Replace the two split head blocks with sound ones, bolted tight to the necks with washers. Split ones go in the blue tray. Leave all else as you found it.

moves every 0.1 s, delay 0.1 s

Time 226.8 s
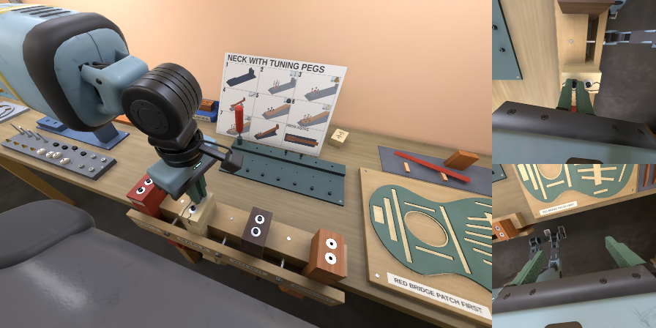C548 R602540242500600501594500465110e624505171 L476583302500600500449500414009e402511310 E520548

L500499500500500500500
hold
hold
L500495500
L500490500
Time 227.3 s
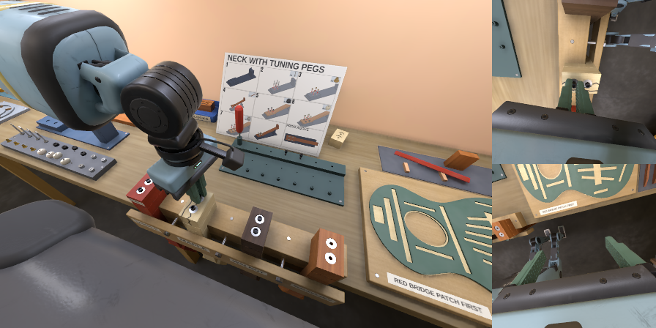C548 R602540242500600501594500465110e624505171 L476582302500600500450500413009e402510310 E520548

L500483500
L502477499
L514477495500502500500
L527480490500504500500
L540488486500506500500e544480506
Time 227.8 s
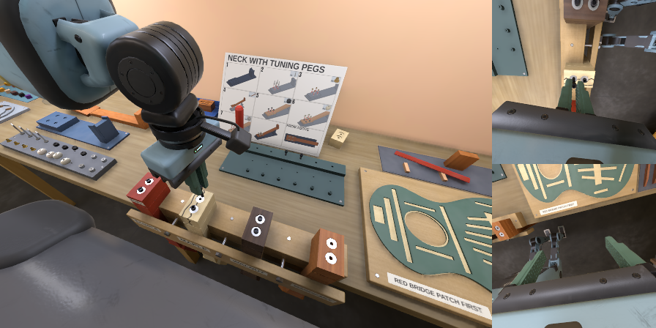C548 R602540242500600501594500465110e625505171 L481572300500600500449500414009e403506308 E520548

L548495483500508500500e554482507
L551499482500508500500e558487507
L551499482500508499500e557492504
L551500481500508499500e556494500
L552500481500508499500e556497497
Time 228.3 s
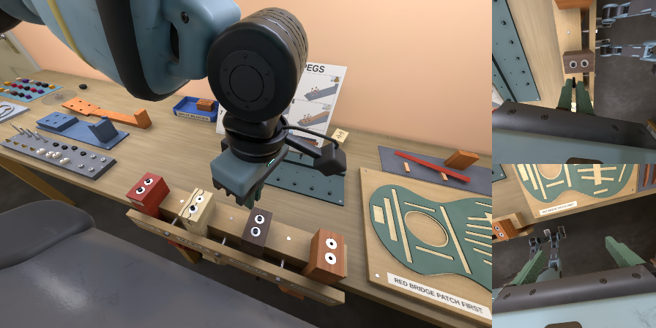C548 R602540242500600501594500465110e624505171 L506569290499600500437500422009e431498311 E520548

L551499482500507500500e554499494
L551499482500507500500e552502492
L548499482500508499500e548504489
L544501484500507499500e543505488
L530505489500505499500
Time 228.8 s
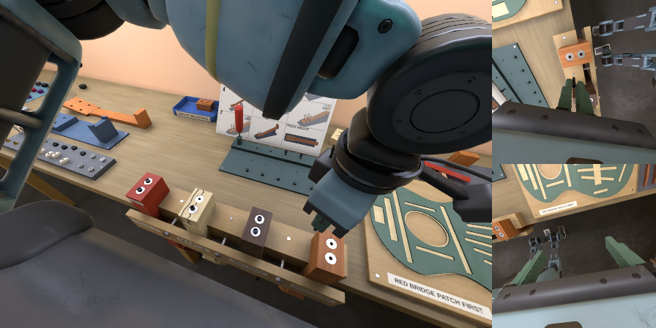C548 R602540242500600501594500465110e624505171 L533569280499600500426500432009e460498307 E520548

L516509495
L505508499
hold
hold
hold
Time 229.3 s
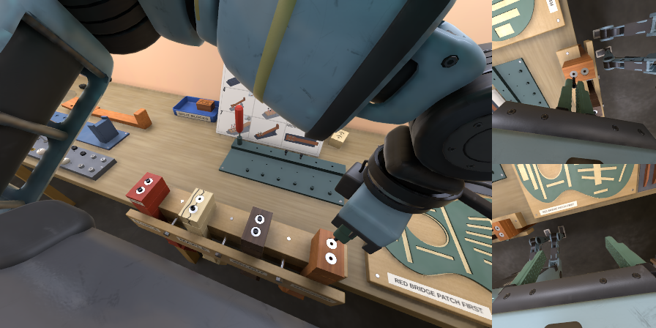C548 R602540242500600501594500465110e624505171 L540572278500600500424500434009e469500305 E520548

L500502500500498500500
L500505501500495500500
L500508500500491500500
L500510500500490500500
L500510500500493500500
L500510500
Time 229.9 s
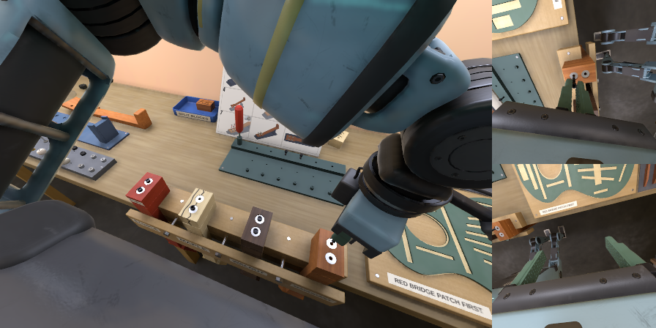C548 R602540242500600501594500465110e624505171 L540575278500600500432500426009e470501305 E520548

hold
L500502500
hold
hold
L500506500
L500511500
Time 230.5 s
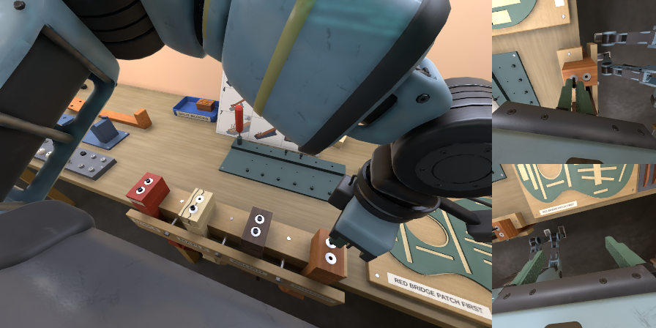C548 R602540242500600501594500465110e624505171 L540578278500600500434500425009e470502305 E520548

L500513500
L500512500500504500500
L500508500500523500500e501508504
L500503501500543500500e500512507
L500500501499553500500
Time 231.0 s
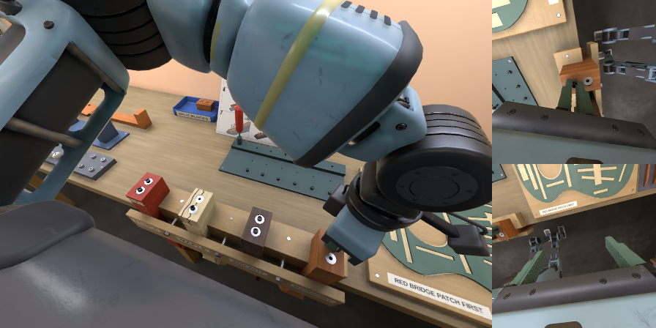C548 R602540242500600501594500465110e624505171 L540583278500600500424500435009e472505307 E520548

L500500501499555500500e498515509
L500500501499555500500
L500500501500555500500
L500500500500555500500e500514506
L501500500500555500500
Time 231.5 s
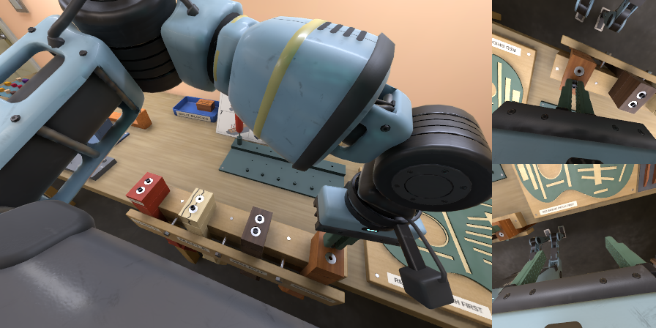C548 R602540242500600501594500465110e624505171 L540583278500600500405500530009e471513311 E520548

L501500501500556500500e501512504
L501500501499556500500
L501500501499555500500
L501500502500555500500e501511503
L501500502500555500500
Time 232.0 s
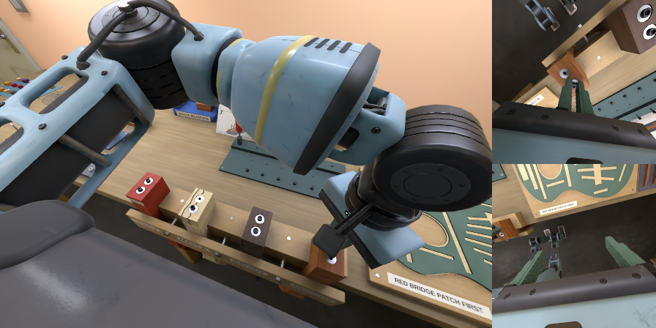C548 R602540242500600501594500465110e624505171 L540583278500600500477500597009e471521314 E520548

L501500501500555500500e500507502
L501500501500555500500
L501500501500555500500
L501500501499554500500e500508502
L501500501499554500500
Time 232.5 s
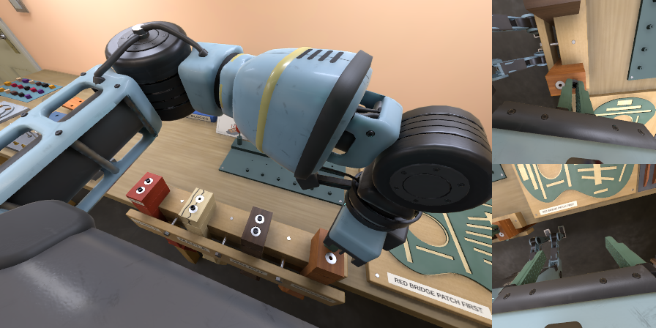C548 R602540242500600501594500465110e624505171 L540583278500600500572500569009e472526315 E520548

L501500501500555500500
L501500501500555500500e501508501
L501500501500555500500
L501500501500555500500e500505501
L501500501499555500500
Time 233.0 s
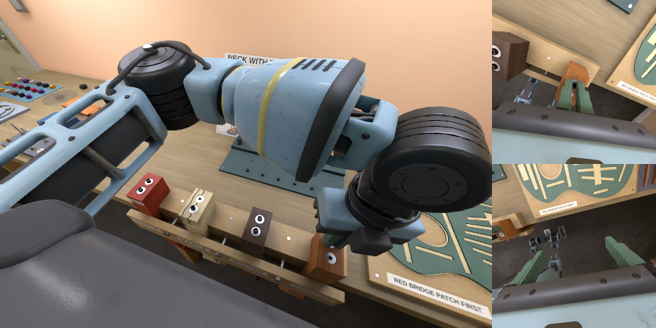C548 R602540242500600501594500465110e624505171 L540584278500600500597500475009e472531316 E520548

L501500501499555500500
L501500501500555500500e501505500
L501500501500556499500
L501500501500555500500e499504501
L501500501500551500500
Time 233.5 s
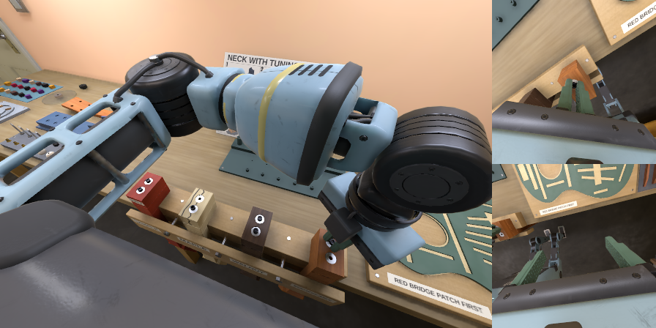C548 R602540242500600501594500465110e624505171 L540584278500600500528500404009e473534316 E520548

L501498501500532500500
L501497501500512500500
L501496501
hold
hold
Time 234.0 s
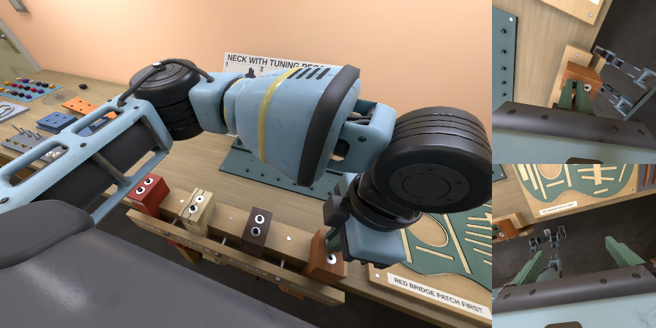C548 R602540242500600501594500465110e624505171 L540584278499600500478500402009e473536316 E520548

L501496501500499499510
L501496501500499499507
L500498500
hold
hold
hold
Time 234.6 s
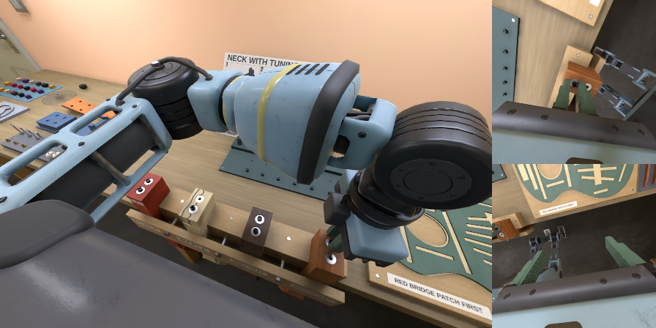C548 R602540242500600501594500465110e624505171 L540583278500600500479500402016e473535316 E520548

L498494500
L494487502
L480486506500498500500e481489507
L464490509500497501500
L454494512500496500500
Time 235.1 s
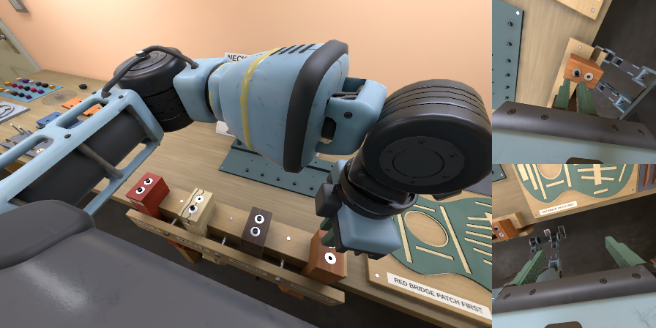C548 R602540242500600501594500465110e624505171 L534578280500600500481500402016e469533318 E520548

L450497513500495500500
L449498513500495501500
L449497513500495501500e447499507
L449497513500495501500e444499504
L449498513500495500500e444502499
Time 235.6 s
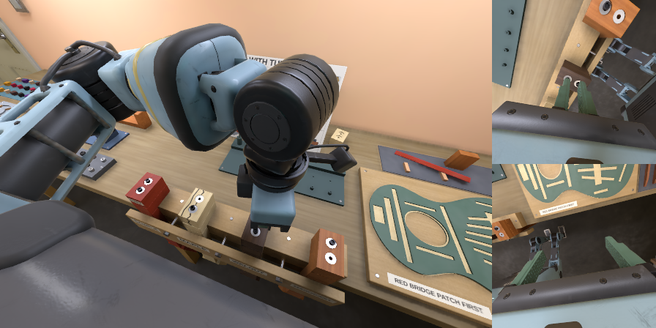C548 R602540242500600501594500465110e624505171 L507576287500600500490500401016e443533324 E520548

L449498513500495500500e441503495
L450497513500495501500
L452498512499496501500
L456499511499496501500
L471505507
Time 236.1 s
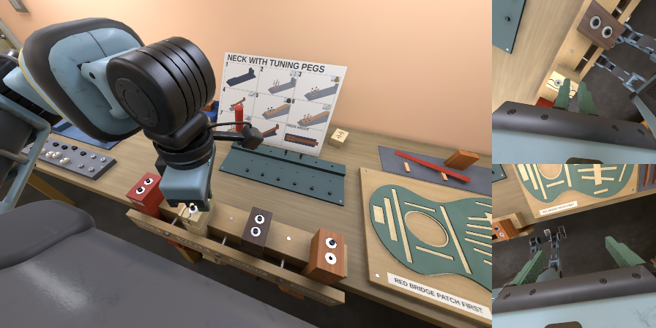C548 R602540242500600501594500465110e624505171 L480575294501600500498500400016e411535320 E520548

L487509504
L496507502
hold
hold
hold
L501503499500501500500
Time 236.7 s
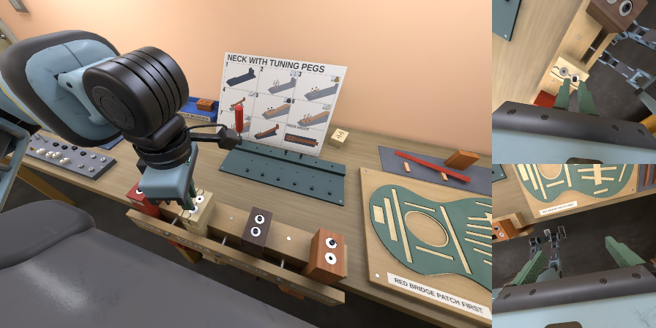C548 R602540242500600501594500465110e624505171 L474577296500600500500500400016e401538317 E520548

L501505499500503500500
L500508499500506500500
L500511499500508500500
L500512499500506500500
L500510500500503500500
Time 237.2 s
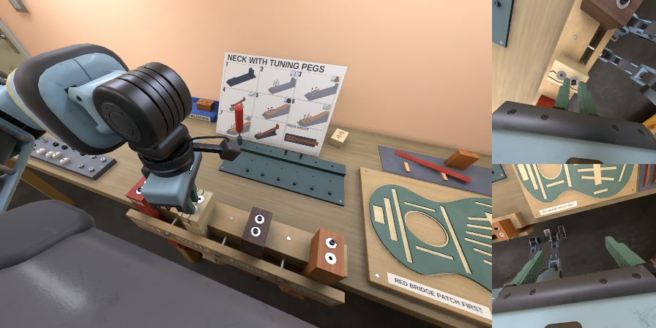C548 R602540242500600501594500465110e624505171 L474581295500600500491500400016e401540317 E520548

hold
L500502500
hold
hold
L500500500500500500484
hold
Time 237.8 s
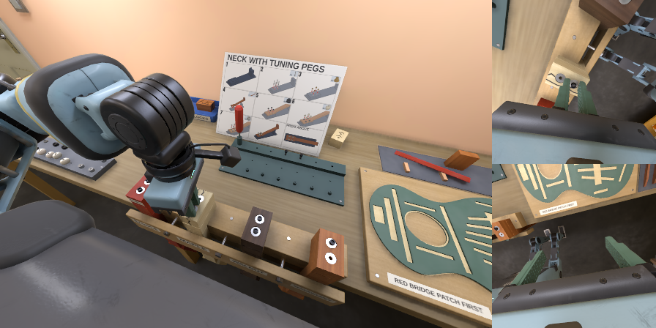C548 R602540242500600501594500465110e624505171 L474583295500600500489500401016e401542317 E520548

hold
hold
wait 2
L500500500501477500500e498495500
L500499500501454500500
L500499500501446500500
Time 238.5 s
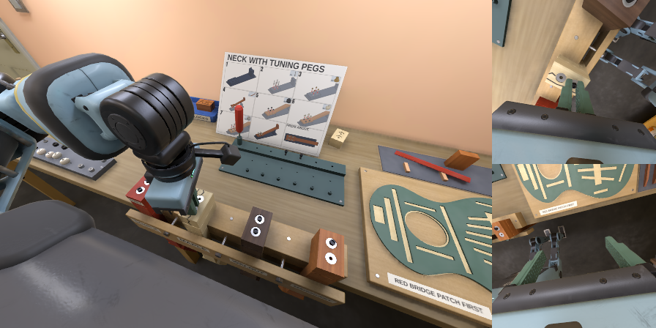C548 R602540242500600501594500465110e624505171 L474583295500600500502500400009e401541317 E520548

L500500499501446499500e499492498
L500500499501445499500
L500499499500445500500
L500500499500445500500
L500500499500445500500e499493499
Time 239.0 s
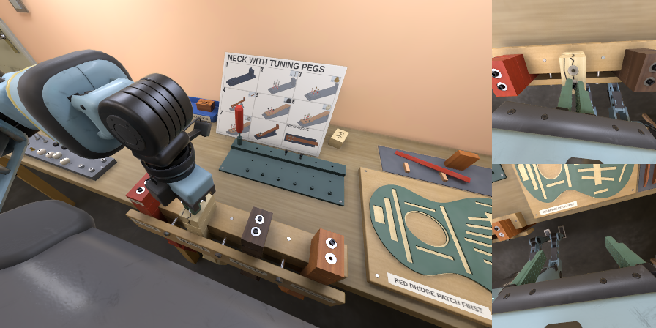C548 R602540242500600501594500465110e624505171 L474583295500600500587500450009e400538316 E520548

L500500499500444500500
L500500499500445500500
L500500499500445500500
L501499499501445500500e498493500
L501500499501445500500
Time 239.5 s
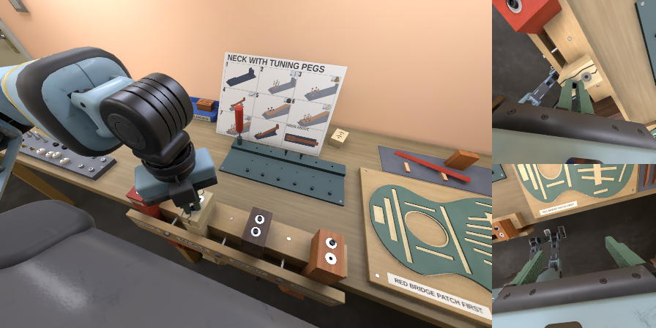C548 R602540242500600501594500465110e624505171 L474583295500600500587500549009e400536316 E520548

L501500499501445499500
L501500499500446499500e499493498
L501500499500445499500
L501500499500444500500
L501500499500445500500
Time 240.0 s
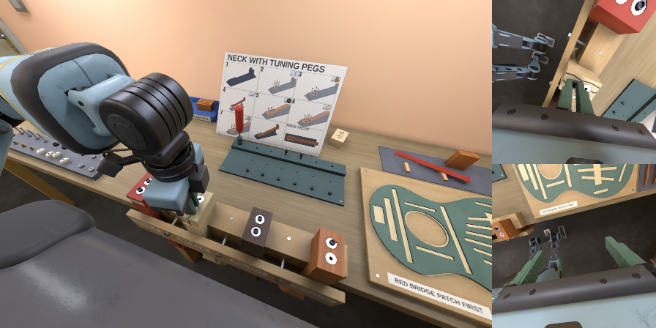C548 R602540242500600501594500465110e624505171 L474583295500600500503500600009e400532315 E520548

L501500499501445499500e498494498
L501500500501445499500
L501500500500445500500
L500500500500445500500e499495499
L500499500501445500500
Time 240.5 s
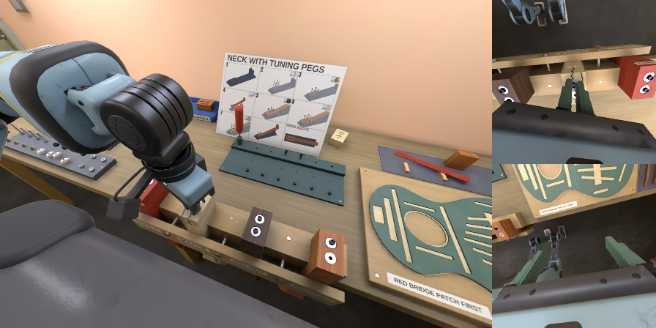C548 R602540242500600501594500465110e624505171 L474584295500600500416500554009e399530315 E520548

L501500500501445499500e498493498
L500500500500445499500
L500499500500445500500
L500500500501444500500e501492498
L500500500501449500500
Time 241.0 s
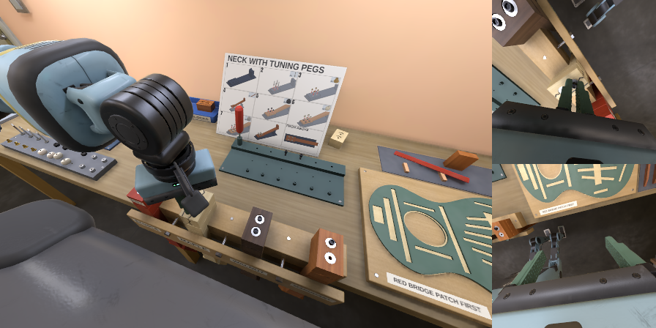C548 R602540242500600501594500465110e625506171 L474584295500600500410500455009e399527314 E520548

L500498500500468500500
L500497500
L500498500500498500500
hold
hold
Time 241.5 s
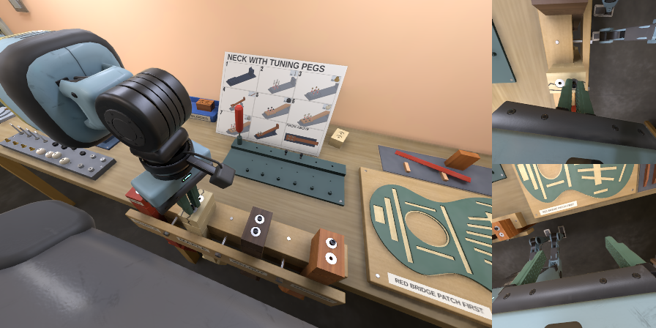C548 R602539242500600501594500465110e624505171 L474582295500600500442500418009e399524313 E520548

L500496500
L500490500
L500482500
L502477499500501500500
L514477495500503500500
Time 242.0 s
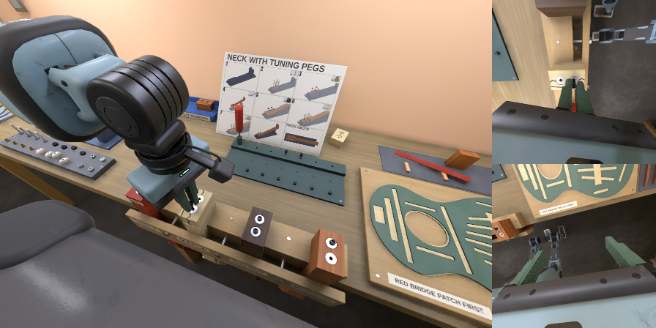C548 R602539242500600501594500465110e624505171 L474578295500600500442500418009e399522312 E520548

L528480490500505500500
L541488486500507501500e547479513
L548496483500509500500e558483512
L551499482500509500500e560488510
L551500482500509499500e559491505
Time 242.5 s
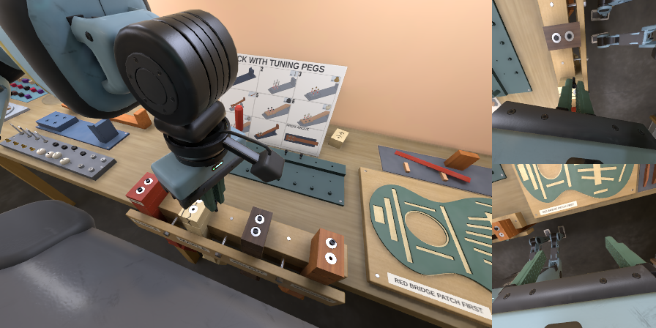C548 R602540242500600501594500465110e624505171 L490570289499600500434500425009e418513317 E520548

L551499481500509499500
L551499481500509499500
L551499482500510499500
L551500482500510500500
L550500482499509500500
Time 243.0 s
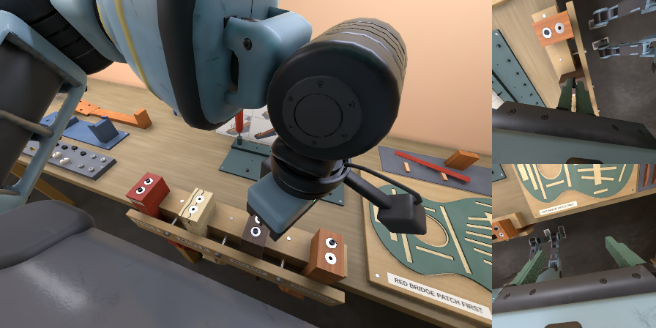C548 R602540242500600501594500465110e624505171 L518569279500600500422500438009e451510317 E520548

L545500484500508499500
L530505489500505499500
L514510495500503499500e513502495
L504508499
hold
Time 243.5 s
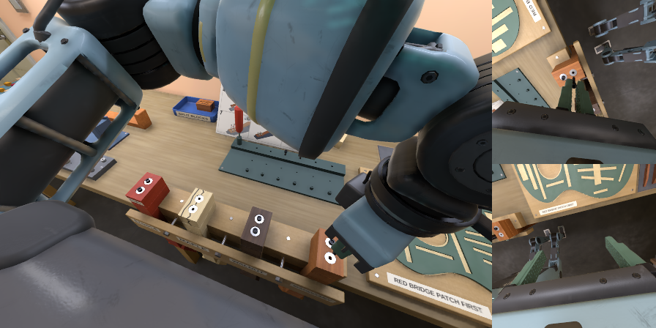C548 R602540242500600501594500465110e624505171 L537571272500600500415500447009e470512311 E520548

hold
hold
L500502501500497500500
L500505501500494500500
L500508500500491500500
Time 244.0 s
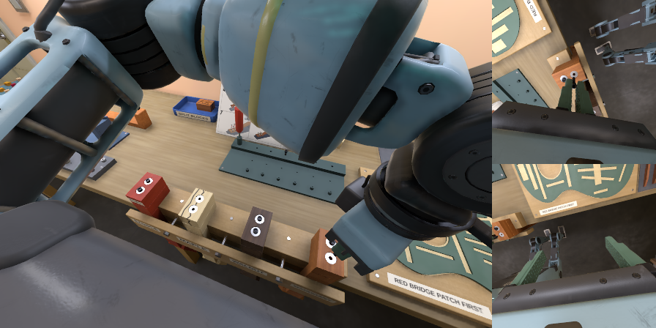C548 R602540242500600501594500465110e624505171 L538573272500600500416500445009e471511311 E520548

L500509499500490500500
L500510499500493500500
L500510500
hold
L500502500
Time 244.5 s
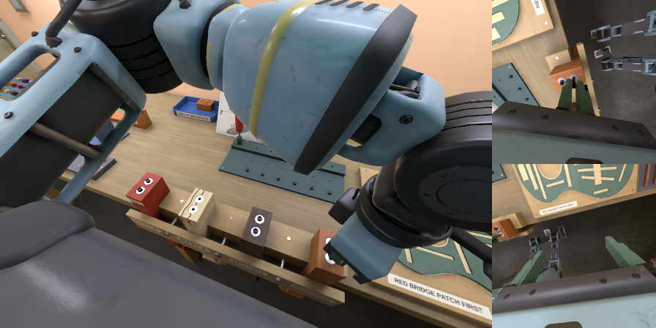C548 R602540242500600501594500465110e624505171 L538578272500600500423500436009e471513311 E520548

hold
hold
L500505500
L500511500
L500513500
L500512501500503500500
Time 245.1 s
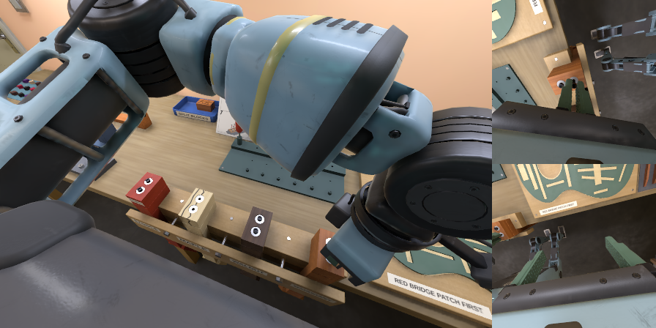C548 R602540242500600501594500465110e624505171 L538581272500600500423500436009e472514311 E520548

L500508501500523500500
L500503500500544500500
L500500501500553500500e500509503
L500500501499555500500
L500500501500555500500
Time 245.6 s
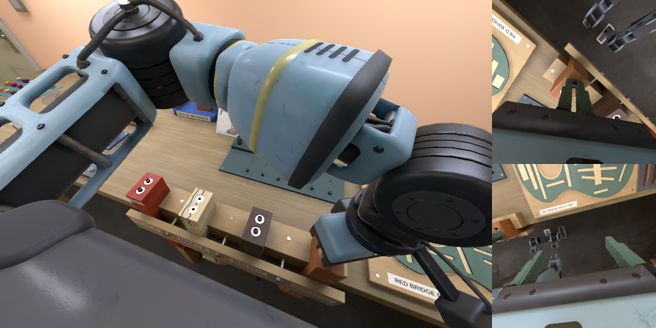C548 R602540242500600501594500465110e624505171 L537583272500600500400500495009e472519313 E520548

L500500500500555500500
L501500500500555500500e502510502
L501500500499555501500
L501500500500554501500
L502500500500554500500e502509501
